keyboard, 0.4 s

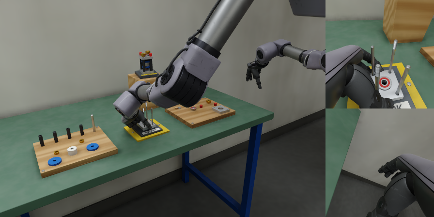R 478 420 1293, 20 97 11, -17 -7 98, 96, tips 15 -12 123, 26 105 124, 5 106 125, -16 106 122, -40 102 103. L -91 483 959, 49 81 33, 60 -4 -80, 38, tips 15 -9 124, 23 -79 125, 5 -45 63, -12 -43 56, -28 -40 51. Base. Camera 1365, -1 40 92, 100 3 0

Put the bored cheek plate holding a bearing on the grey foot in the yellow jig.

L> a1 f2 x15 thumb -1 12 2 index 1 -11 3
